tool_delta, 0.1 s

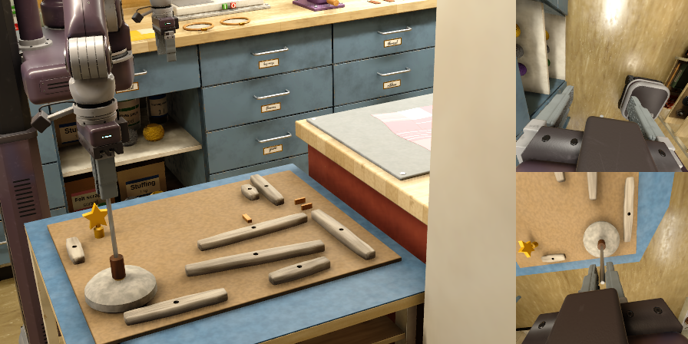R -281 518 1156, -1 100 -1, 45 0 -89, 16. L -325 607 2381, 0 100 0, 40 0 -92, 94. Base. Camera 737, -2 40 92, 100 5 0

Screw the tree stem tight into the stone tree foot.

R500500500500500437500 L500500500 B500500500
